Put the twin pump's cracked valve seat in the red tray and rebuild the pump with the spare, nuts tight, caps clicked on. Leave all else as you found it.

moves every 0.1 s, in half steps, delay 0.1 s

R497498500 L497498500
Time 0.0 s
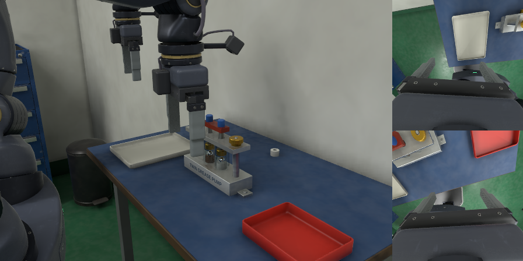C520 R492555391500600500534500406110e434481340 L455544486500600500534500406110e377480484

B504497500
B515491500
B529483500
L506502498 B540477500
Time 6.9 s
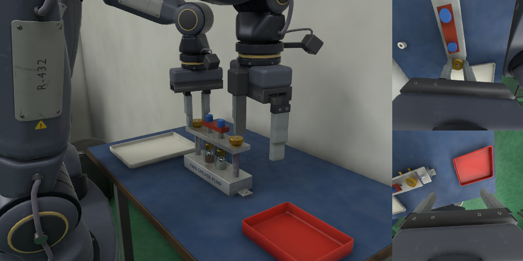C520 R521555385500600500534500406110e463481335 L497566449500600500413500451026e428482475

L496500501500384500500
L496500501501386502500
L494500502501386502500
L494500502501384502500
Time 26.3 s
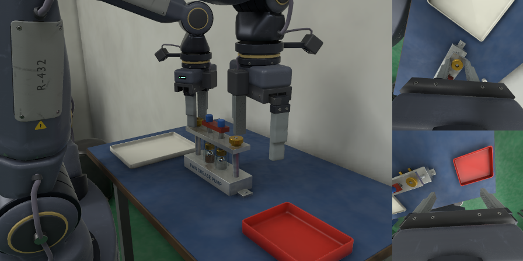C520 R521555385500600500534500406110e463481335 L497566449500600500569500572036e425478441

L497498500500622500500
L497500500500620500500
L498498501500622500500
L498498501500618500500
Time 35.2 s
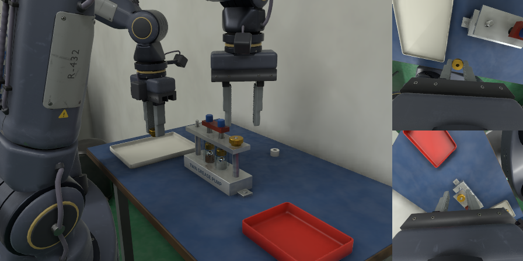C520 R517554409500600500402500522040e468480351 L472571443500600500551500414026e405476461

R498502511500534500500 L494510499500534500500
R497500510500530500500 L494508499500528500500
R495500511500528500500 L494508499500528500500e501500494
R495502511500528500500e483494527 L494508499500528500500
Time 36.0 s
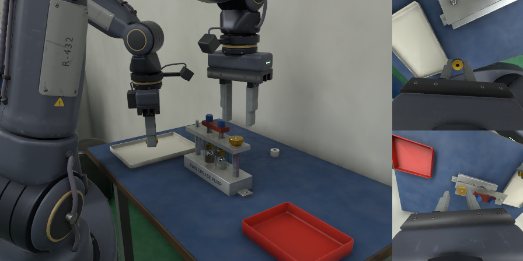C520 R517555415499600500424499565040e458478367 L471576443500600501503501400026e407476460

R498506514499536498500e444510590 L496512498499536498500
R499506513500536500500e446518593 L494512499500536500500
R498510511502532499500e454526590 L493514497500542500500
R499526506499524498500e466526573 L495526496500564500500
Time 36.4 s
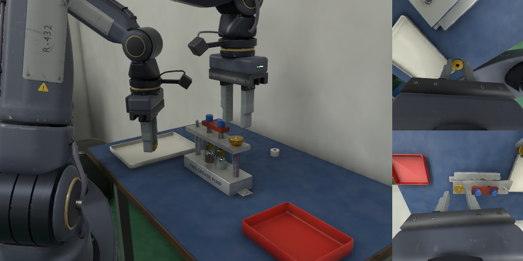C520 R516557418500600500444500583040e447482386 L470579443500600500475500403026e408476461

R498540501499514498500e482524554 L493538497500588500500
R499540498e492518537 L494542499500588500500
R498528497e496512525 L496536498499568498500
R498520497e497510520 L496528498500546500500
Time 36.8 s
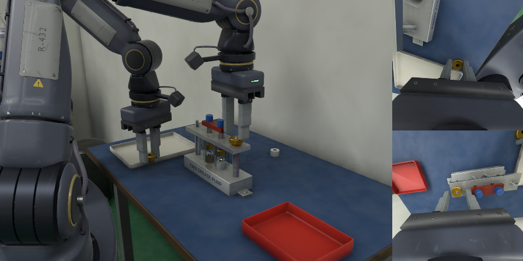C520 R516564419500600500452500588040e444486395 L469587442500600500426500433026e414476459

R499512498e497510517 L497522500500524500500
Re500506510 L497516500500510500500
L499510498
hold
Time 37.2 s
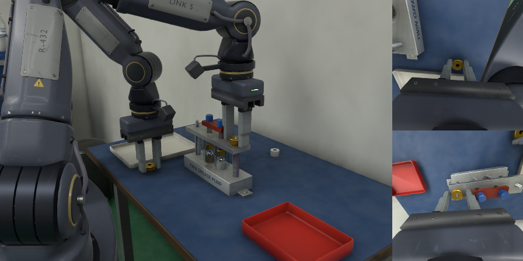C520 R516567419500600500452500587040e444487397 L469592442500600500416500446026e417476457

R499500498
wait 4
R498498497
hold
R496498498
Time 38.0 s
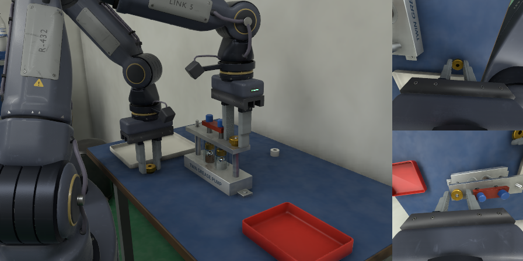C520 R516567418500600500451500587040e444487397 L469592442500600500416500446026e417476457

hold
R499498498
hold
R499498498500500500476 L499500498500500500534
hold
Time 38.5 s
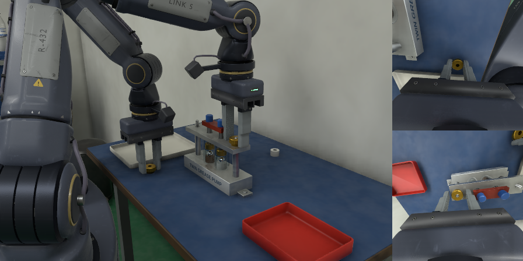C520 R516567418500600500451500587040e444487397 L469592442500600500416500446026e417476457

hold
hold
hold
hold
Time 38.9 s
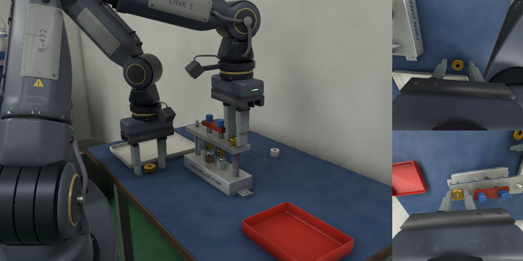C520 R516567418500600500452501587027e444487397 L469592442500600500416499446060e417476457

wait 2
L499494498
L499484498
L499476498
L497476500
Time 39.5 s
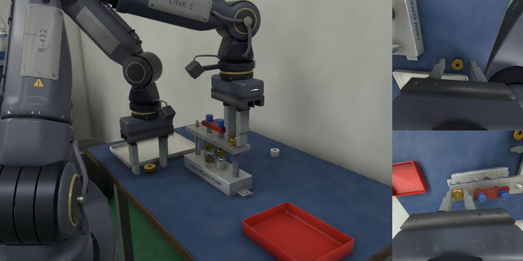C520 R516567418500600500452501587027e444487397 L469590442500600500416500446060e415476458

R497498500501474502500e499504506 L497482500
R499498498501428502500
R499498498501396502500e519482464 L500496500
R499498498501386502500e528474446
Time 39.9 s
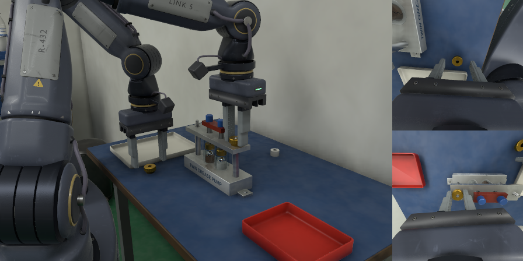C520 R516567418500600500424500565027e445485394 L469587442500600500416500446060e413476460

R499498498501386502500
R499498498501384502500
R499498498501384502500
R499498498501386502500
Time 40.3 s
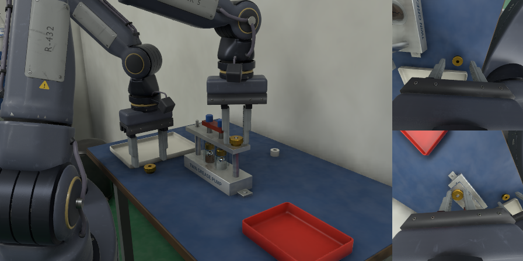C520 R516567418500600500401500485027e452481383 L469587442500600500416499446060e413476460

R497498500501386502500
R497498500501386502500
R497498500500386500500
R498498497500384500500
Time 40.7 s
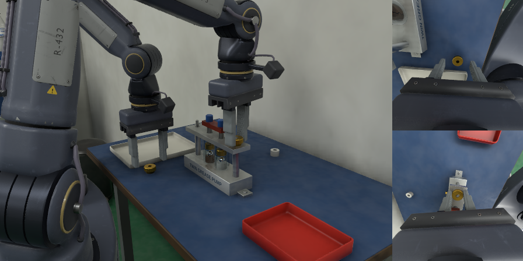C520 R516567418500600500447500415027e458479374 L469587442500600500416499446060e413476460

R498498497500386500500
R498498497500384500500e519500479
R498498497500384500500
R498498497500384500500
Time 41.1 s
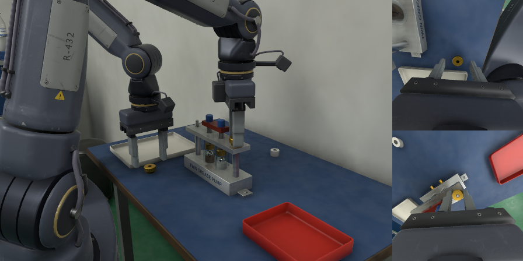C520 R516567418500600500529500404027e462479369 L469587442500600500416499446060e413476460

R498498497500386500500
R498498497500386500500
R498498497500386500500
R498498497500384500500
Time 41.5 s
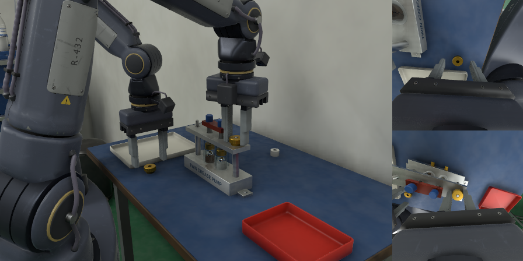C520 R516567418500600500592500460027e467480364 L469587442500600500416499446060e413476460

R498498497500386500500
R498498497500386500500
R498498497500386500500e510504490
R498498497500386500500
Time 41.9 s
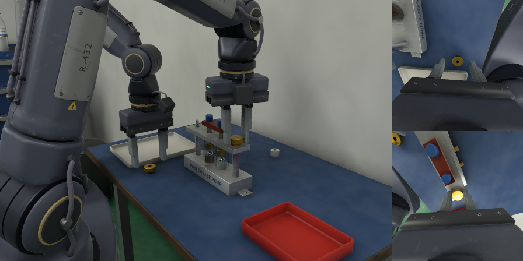C520 R516566418500600500590500543027e470481360 L469587442500600500416499446060e413476460

R498498497499384498500
R498498497500386500500
R499498498500384500500
R499498498500382500500
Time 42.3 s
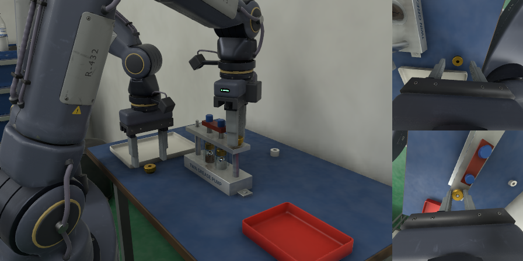C520 R516566418500600500525500597027e474482357 L469587442500600500416499446060e413476460

R499498498500386500500
R499498498500384500500
R499498498500410500500
R499498498500454500500
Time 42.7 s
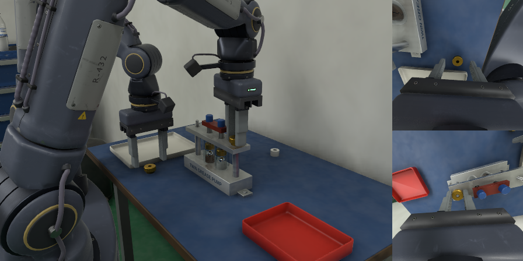C520 R516566418500600500445500584027e477484355 L469587442500600500416500446060e413476460

hold
hold
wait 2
L499500498
hold
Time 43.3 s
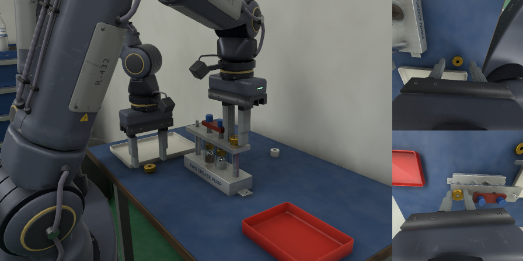C520 R516566418500600500436500577027e477484355 L469587442500600500416499446060e413476460

hold
hold
R499498498500500500510
R499498498500500500509
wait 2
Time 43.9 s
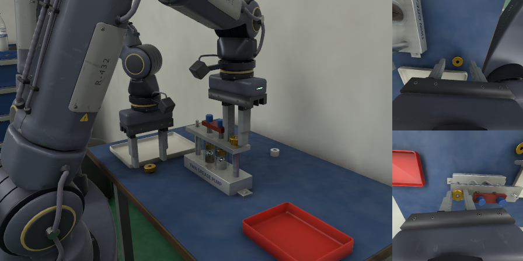C520 R516566418500600500436500577037e477484355 L469587442500600500416499446060e413476460

R497498500500526500500
R497498500500574500500e485492510
R498498501502610499500
R498500501500620500500
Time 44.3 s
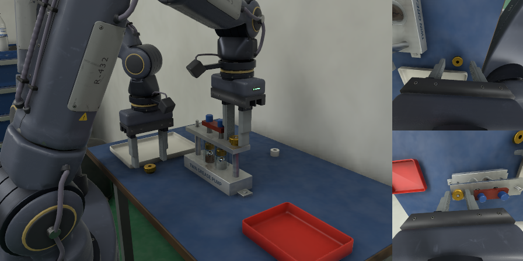C520 R516566418500600500468500595036e475483356 L469587442500600500416500446060e413476460

R499500498500618500500
R499498498500618500500
R497498500500620500500
R497500500500620500500e481494518
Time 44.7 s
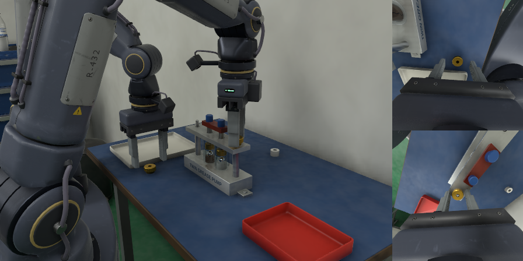C520 R516566418500600500553500585036e472481359 L469587442500600500416499446060e413476460

R497500500500620500500
R497498500500620500500
R499498498500620500500
R499498498500620500500
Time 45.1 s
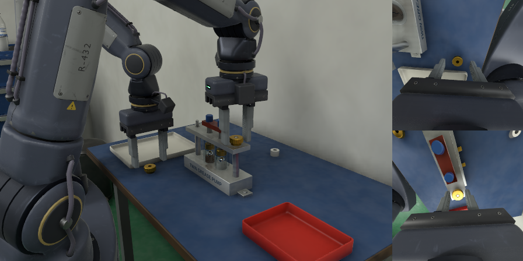C520 R516566418500600500599500511036e468480362 L469587442500600500416499446060e413476460

R497500500500620500500e480496524
R497500500500620500500
R498498501500618500500
R499498498500618500500
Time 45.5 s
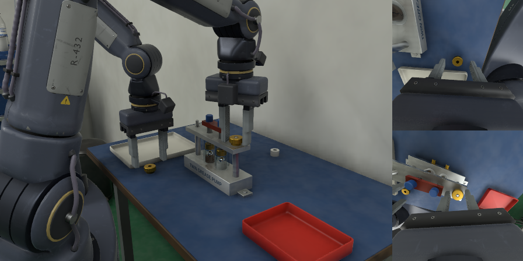C520 R516566418500600500571500429036e464479367 L469587442500600500416499446060e413476460

R499498498500620500500
R499500498500620500500e477500529
R499500498500622500500
R497498500500618500500
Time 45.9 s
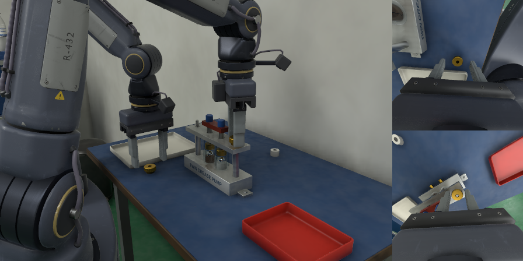C520 R516566418500600500489500401036e459479373 L469587442499600500416499446060e413476460

R497498500500620500500
R498498501500618500500
R499500498500620500500e471506543
R499500498500620500500
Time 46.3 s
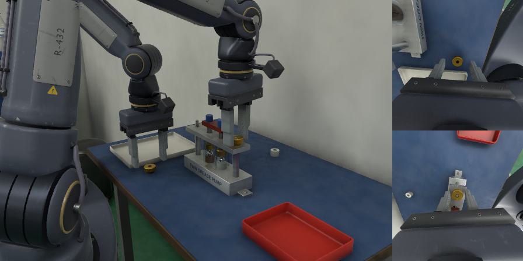C520 R516566418500600500416500446036e454480380 L469587442500600500416499446060e413476460

R497498500500618500500
R499498498500618500500
R499500498500618500500
R497500500499620498500
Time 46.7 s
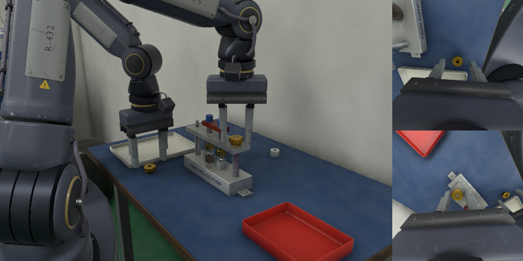C520 R516566418499600500405499532036e448483390 L469587442500600500416499446060e413476460

R497500500499592498500
R499498498500548500500
hold
R499500498
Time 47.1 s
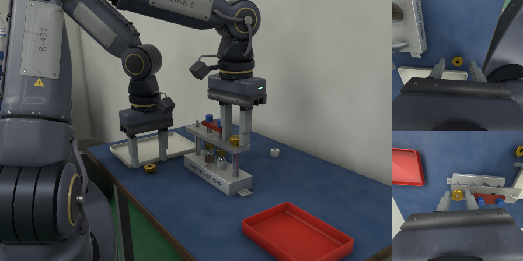C520 R516566418500600500436500577036e445485395 L469587442500600500416499446060e413476460

hold
hold
R499498498500498500480
hold
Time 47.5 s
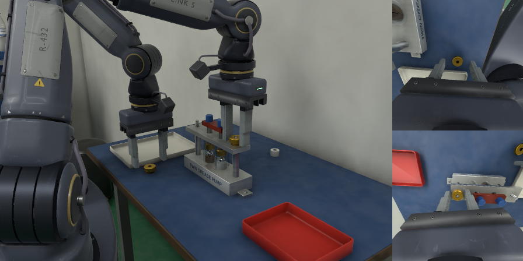C520 R516566418500600500435500576036e445485395 L469587442500600500416499446060e413476460

hold
hold
hold
hold
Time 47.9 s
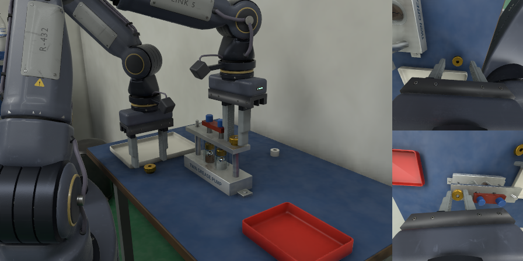C520 R516566418500600500435500576027e445485395 L469587442500600500416499446060e413476460

R499500498500492500500
R499500498500452500500
R499500498502406499500
R499500498502384499500e522482455
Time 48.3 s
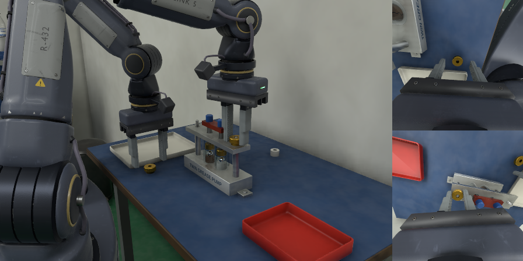C520 R516566418500600500413500549027e447483390 L469587442500600500416499446060e413476460

R497498500500380500500
R497498500500380500500
R497498500500380500500
R497498500500380500500
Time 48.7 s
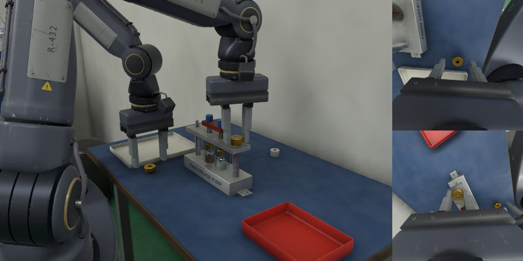C520 R516566418500600499408500462027e453480381 L469587442500600500416500446060e413476460

R497498500501382502500
R497498500501378502500
R497498500501378502500
R497498500500378500500
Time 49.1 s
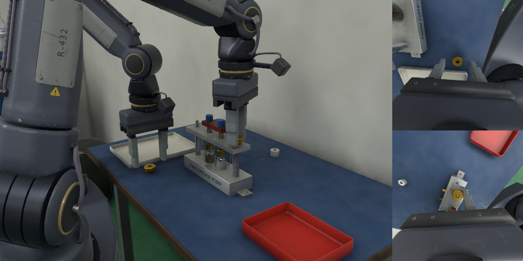C520 R516566418500600500472500404027e459479372 L469587442500600500416500446060e413476460

R496498498500380500500e520500476
R496498498500378500500
R496498498500382500500
R496498498498382501500
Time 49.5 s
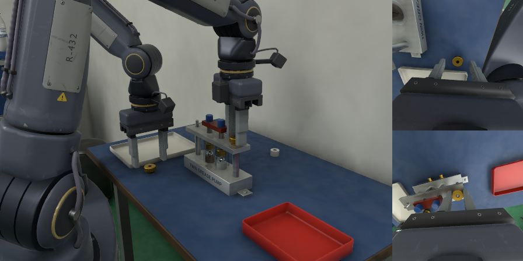C520 R516566418501600500558500418027e464479367 L469587442500600500416499446060e413476460

R496498498498382501500
R498498497498380501500
R498498497500380500500
R498498497500378500500e513504488
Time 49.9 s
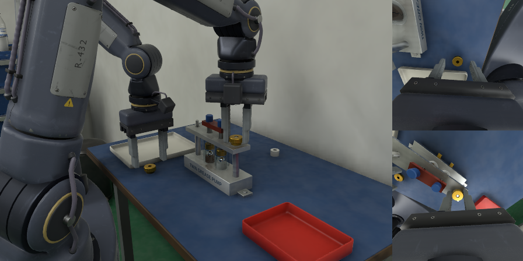C520 R516566418500600500600500493027e468480362 L469587442500600500416500446060e413476460

R498498497500378500500
R498498497500380500500
R499498498499382498500
R499498498499380498500
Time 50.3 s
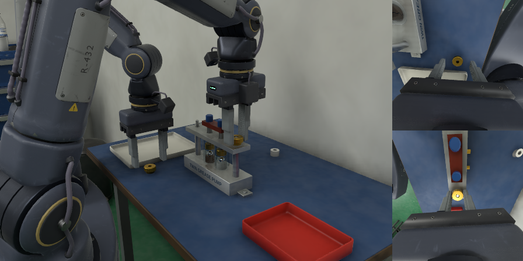C520 R516566418500600500568500573027e471481359 L469587442500600500416499446060e413476460

R499498498500378500500
R499498498500380500500
R499498498500382500500
R499498498500382500500
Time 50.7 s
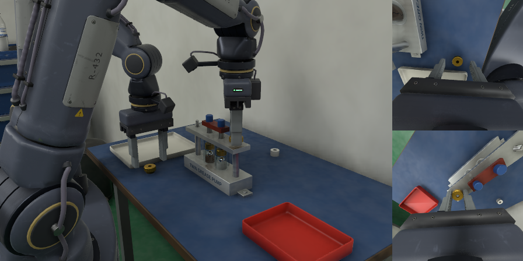C520 R516566418500600500484500599027e475483356 L469587442500600500416500446060e413476460

R499498498500390500500e510504493
R499498498500430500500
hold
R500498500500496500500
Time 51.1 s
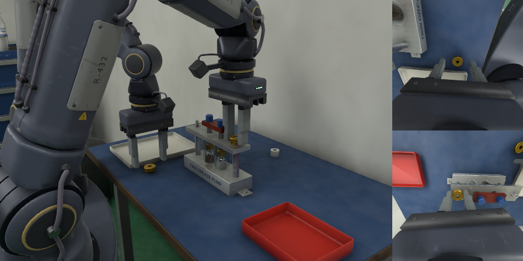C520 R516566418500600500436500577027e477483355 L469587442500600500416500446060e413476460

hold
hold
R500498500500500500510
R499498498500500500509
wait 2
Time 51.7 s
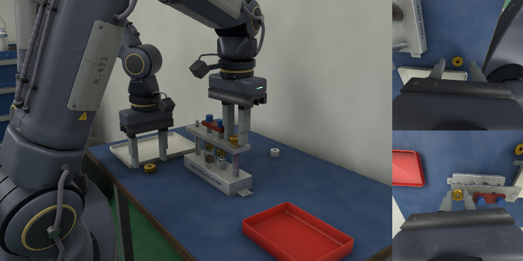C520 R516566418500600500436500577027e477483355 L469587442500600500416499446060e413476460

hold
hold
R498500501500508500500
R498500501500550500500
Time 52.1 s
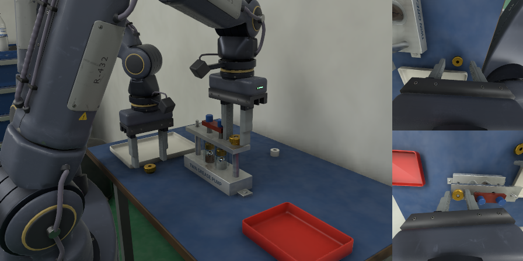C520 R516566418500600500438500578036e477483355 L469587442500600500416500446060e413476460

R498500501500596500500
R497498500499616498500
R497498500499618498500
R499498498500620500500
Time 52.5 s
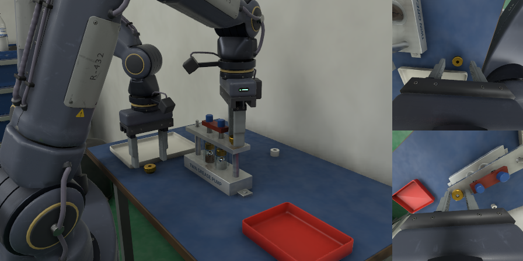C520 R516566418500600500510500599036e474482357 L469587442500600500416499446060e413476460

R499500498500622500500
R499498498500620500500
R497498500500618500500e478494518
R497498500500620500500
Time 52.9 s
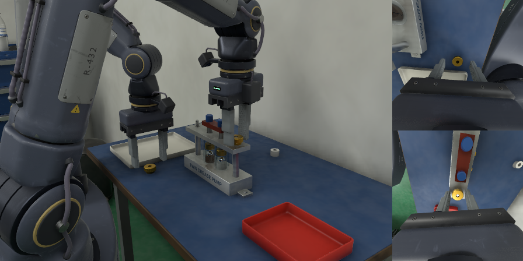C520 R516566418500600500584500554036e470481360 L469587442499600500416499446060e413476460

R498500501500622500500
R500500500500620500500
R499498498500620500500
R497498500500618500500
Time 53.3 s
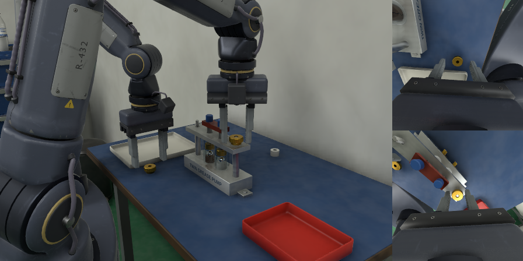C520 R516566418500600500595500467036e467480364 L469587442500600500416499446060e413476460

R497500500500620500500e479496525
R499500498500620500500
R497498500500622500500
R499498498500620500500
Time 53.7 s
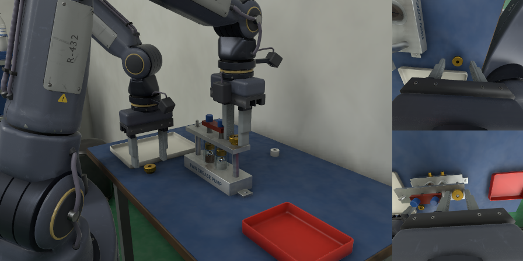C520 R516566418500600500533500406036e462479369 L469587442500600500416499446060e413476460

R499498498500618500500
R497500500500620500500
R497500500500620500500e474502536
R499500498500622500500
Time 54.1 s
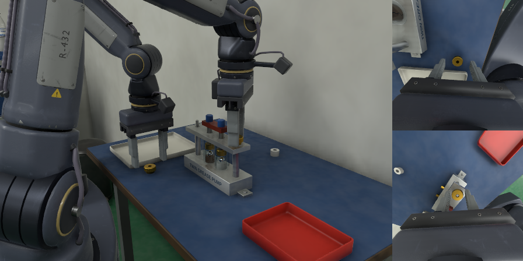C520 R516566418500600500447500415036e457479375 L469587442500600500416499446060e413476460

R499498498500618500500
R499498498500620500500
R497498500500620500500
R497500500500618500500e469514549
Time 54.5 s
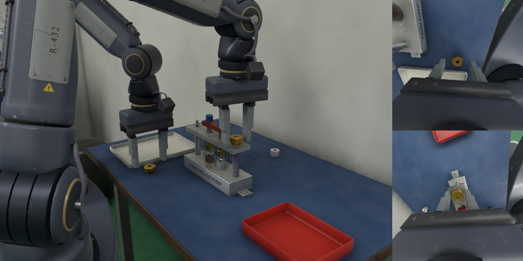C520 R516566418500600500401500488036e452481383 L469587442500600500416499446060e413476460

R497500500500620500500
R499498498500620500500
R499498498500612500500
R500500500500572500500
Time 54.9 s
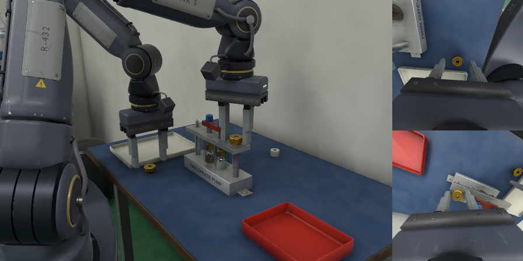C520 R516566418500600500427500568036e445485393 L469587442500600500416499446060e413476460

hold
hold
hold
R499498498499500498480
